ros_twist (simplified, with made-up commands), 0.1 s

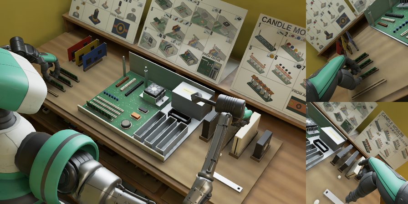R 458 -509 183, 1 -1 -100, 100 0 1, 72, tips 15 -12 123, 16 106 124, 6 44 75, -10 40 66, -21 39 60. L 514 270 62, 0 0 -100, -98 17 0, 13, tips 15 -33 124, 23 -61 126, 6 -60 125, -10 -40 66, -21 -40 59. Base. Camera -352 -671 1026, 65 35 -68, 47 -88 0

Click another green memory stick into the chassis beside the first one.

right_twist: {linear: {x: 0.000, y: 0.000, z: 0.000}, angular: {x: 0.00, y: 0.00, z: 0.00}}
right_gripper: {position: 0.072}
right_thumb: {thumb_x: 0.000, thumb_y: 0.000, thumb_z: 0.000}
right_index: {index_x: 0.000, index_y: 0.000, index_z: 0.000}
right_middle: {middle_x: 0.000, middle_y: 0.000, middle_z: 0.000}
right_ring: {ring_x: 0.000, ring_y: 0.000, ring_z: 0.000}
right_little: {little_x: 0.000, little_y: 0.000, little_z: 0.000}
left_twist: {linear: {x: -0.001, y: 0.010, z: -0.056}, angular: {x: 0.00, y: 0.00, z: 0.00}}
left_gripper: {position: 0.013}
left_thumb: {thumb_x: 0.000, thumb_y: 0.000, thumb_z: 0.000}
left_index: {index_x: 0.000, index_y: 0.000, index_z: 0.000}
left_middle: {middle_x: 0.000, middle_y: 0.000, middle_z: 0.000}
left_ring: {ring_x: 0.000, ring_y: 0.000, ring_z: 0.000}
left_little: {little_x: 0.000, little_y: 0.000, little_z: 0.000}
cmd_vel: {linear: {x: 0.000, y: 0.000}, angular: {z: 0.00}}
